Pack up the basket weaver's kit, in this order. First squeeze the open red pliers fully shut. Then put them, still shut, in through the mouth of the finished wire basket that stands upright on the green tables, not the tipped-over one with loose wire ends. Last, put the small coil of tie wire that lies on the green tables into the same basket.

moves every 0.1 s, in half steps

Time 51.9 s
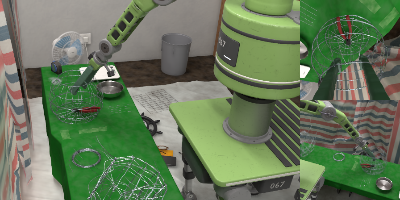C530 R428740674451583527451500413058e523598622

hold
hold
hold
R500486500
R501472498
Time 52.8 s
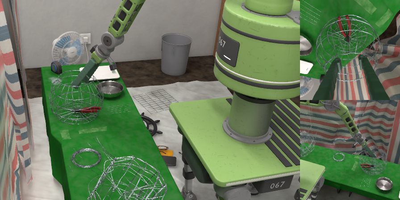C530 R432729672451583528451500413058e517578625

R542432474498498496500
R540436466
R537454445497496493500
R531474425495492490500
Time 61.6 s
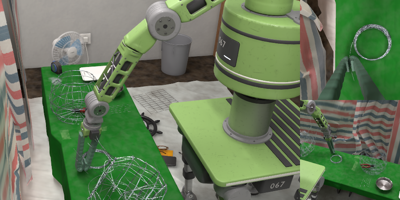C530 R448770564481598508589514544000e518609565

hold
hold
R500478500
R500456500501502498500
R502434504499512494500
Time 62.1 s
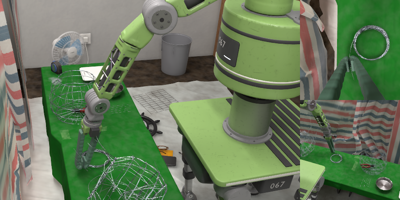C530 R448765564480598508589515544000e514602564

R506424509498522492500
R507416511496528491500
R509414513497532489500
R509412513498534492500
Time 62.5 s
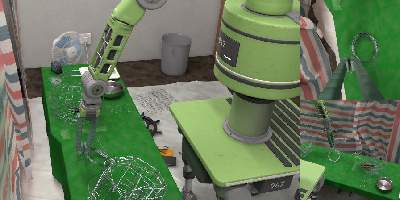C530 R449748566486599508596512526000e506581564

R507412516498536492500
R504418524497538493500
R500424531499538494500
R497434538498538496500
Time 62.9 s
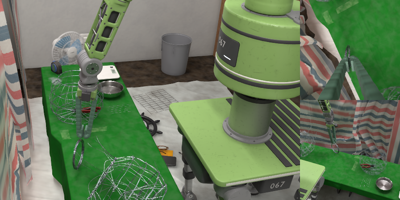C530 R450730571491599509600509498000e502563567

R495442546498538499500
R490450553498536499500
R488454556498536499500
R487458558497538501500
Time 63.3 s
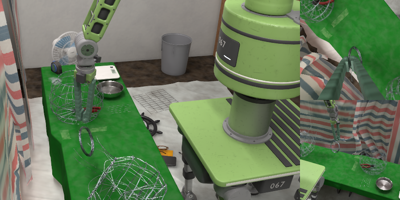C530 R448719582494599509595508471000e501553575

R486460560498538503500
R488462561498536503500
R486460560498536503500
R488460561498536503500
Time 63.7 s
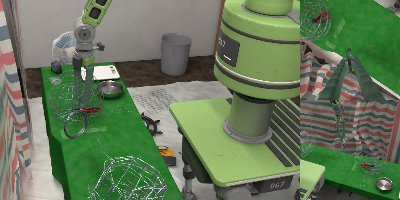C530 R445710595494599509583510445000e502546584

R485460561500536504500
R488462561500536504500
R485460561498536503500
R485458561498538503500
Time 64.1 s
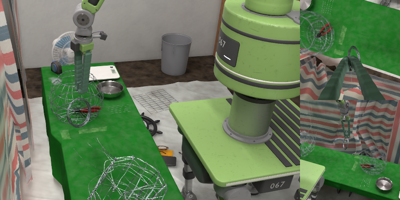C530 R443702609493599509565511425000e503541592

R485460561497538505500
R487460563499536506500
R490460562499536506500
R486458560499536506500
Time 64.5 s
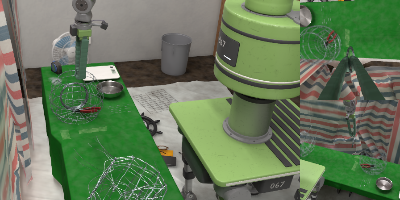C530 R440693622491599509540512409000e506536600

R485458561497536508500
R486460564497536508500
R486458564497536508500
R486458564497536508500
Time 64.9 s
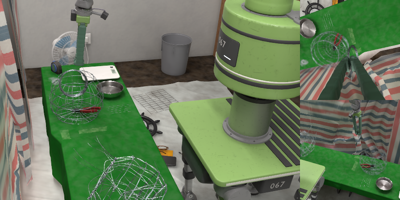C530 R437684636488599509513511402000e509531608

R486460564497534508500
R485464566496534510500
R485470566496536510500
R485478569496536510500
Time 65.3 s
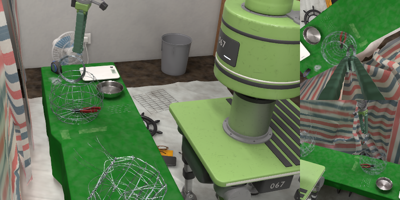C530 R434676650485598510486508401000e512529615

R484484570496536510500
R484492570495534511500
R484498570495534511500
R486502560496528510500
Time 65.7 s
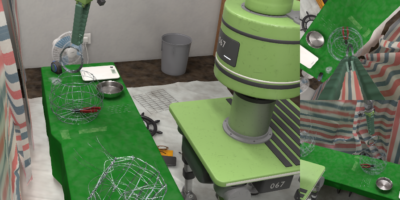C530 R430674666481598511460502408000e514534622

R489504545500520507500
R495504523501512506500
R497500508501504503500
hold
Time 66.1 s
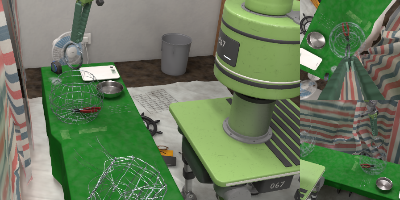C530 R429675672478597512451500413000e515537625

hold
hold
hold
hold
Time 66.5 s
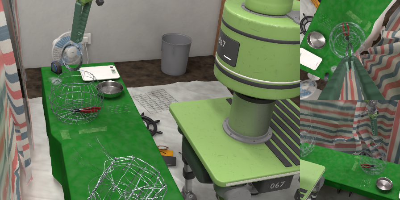C530 R429675672479597512451500413000e515537625

hold
hold
hold
hold
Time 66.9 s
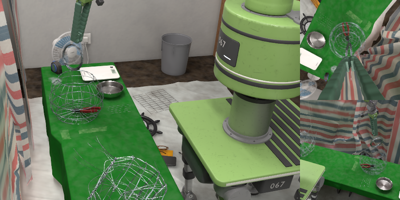C530 R429675672479597512451500413000e515537625

hold
hold
R513516499499500497500
R524536499498502496500
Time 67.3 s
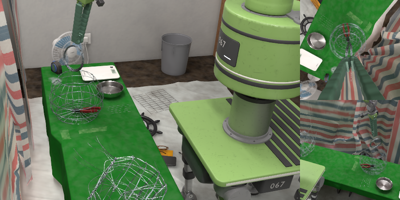C530 R431677671480597512451500413000e515538625

R522556499
R511568497
R502576497
R498578496
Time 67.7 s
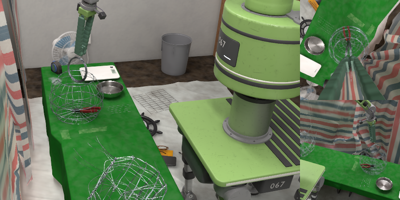C530 R433693671481598511451500413000e514549626

R497576498502500504500
R497576498
R499576497502498504500
R499576497504498505500
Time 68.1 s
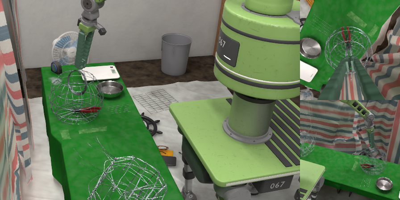C530 R432709670480597512451500413000e515565625

R497574498503500507500
R497572498503500507500
R498566499503500507500
R499556502505500508500
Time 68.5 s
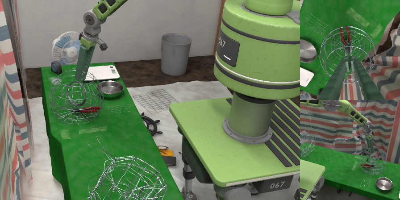C530 R432724670476596513451500413000e517582623

R499548509505500508500
R499542516505500508500
R497528527505500508500
R498512534503500507500
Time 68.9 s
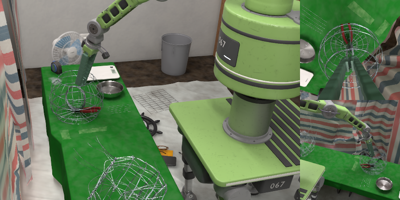C530 R432732674471594516451500413000e522594623

R500506523501500506500
hold
hold
hold
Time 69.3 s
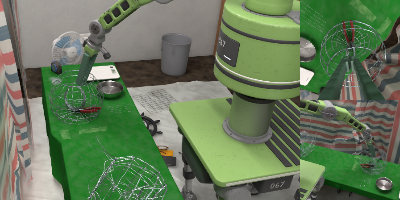C530 R432732676469594517451500413000e524597624

R500500500501500498516
hold
hold
hold
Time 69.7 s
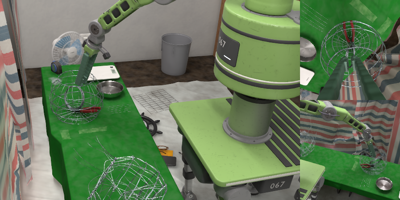C530 R432732676470594517451500413014e524597623

hold
hold
R501496498
R507482497497500498500
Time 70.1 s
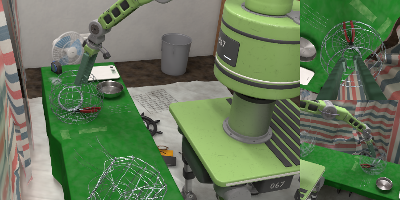C530 R432732676470594517451500413022e523596623

R513462494496500495534
R517444492
R523432486498500496500
R526428485
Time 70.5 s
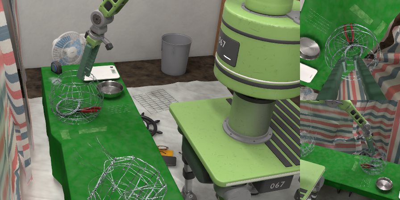C530 R436719674471595516451500413024e517574627

R525428487
R522432488500500500500
R521438489
R518452490500500500500
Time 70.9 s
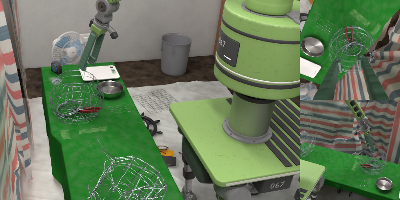C530 R441705671470594516451500413056e516552628

R511466493500500500500
R505484496
R500494500
hold
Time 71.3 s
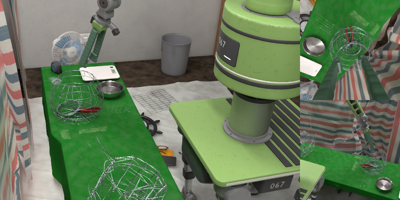C530 R442701671470594516451500413056e516546628

hold
hold
hold
hold
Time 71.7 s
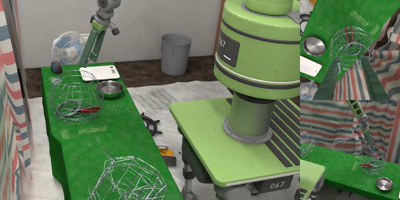C530 R442701671470594516451500413056e516546628

hold
hold
hold
hold
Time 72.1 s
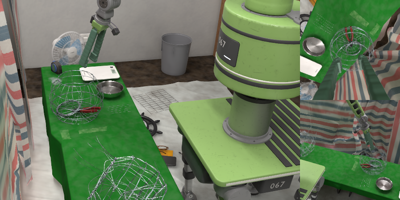C530 R442702671470594516451500413056e516546628

done
